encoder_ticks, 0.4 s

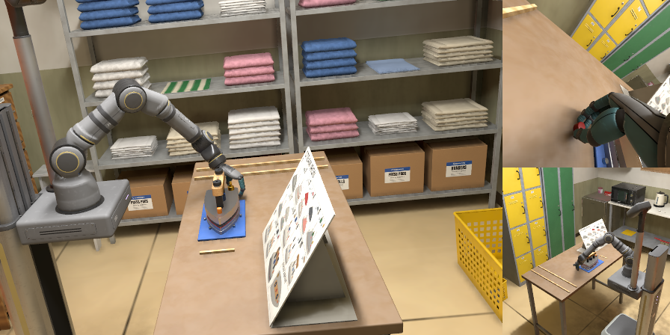R joints -14 46 16 95 -74 42 113, 544 159 17, 0 0 -100, 87 -50 0, 9, tips 13 29 105, 20 51 106, 6 51 105. Torso joints 578. Base. Camera 641 -1437 728, -2 93 -36, 100 -1 -9
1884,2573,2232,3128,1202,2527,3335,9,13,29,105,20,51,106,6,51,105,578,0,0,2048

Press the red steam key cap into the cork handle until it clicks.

1905,2521,2251,3146,1236,2535,3278,0,13,35,104,19,49,105,6,46,104,578,0,0,2048
